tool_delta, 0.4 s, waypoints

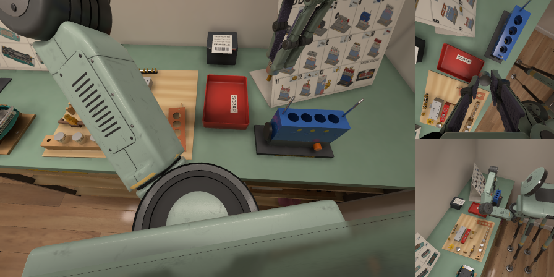R 130 184 277, -1 100 0, 35 0 -94, 24. Base. Head -8 61. Camera 449, 0 88 48, 100 0 0

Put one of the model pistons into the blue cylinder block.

R556560505499501547476 B499501500
